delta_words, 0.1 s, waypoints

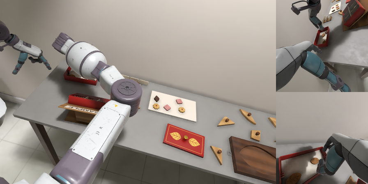R -204 722 835, 2 100 2, 81 -3 59, 20, tips 24 29 133, 25 86 135, 9 54 93. L -498 722 799, -6 100 -3, -92 -6 -40, 106, tips 69 40 133, 33 -130 154, 8 -44 91. Base. Camera 802, 11 72 68, 99 -14 0

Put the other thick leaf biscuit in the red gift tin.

R right 2 away 1 open 1t500500500i500500500m500500500 L up 1 tipaway 0 close 1i500500500m500500500 B500500500
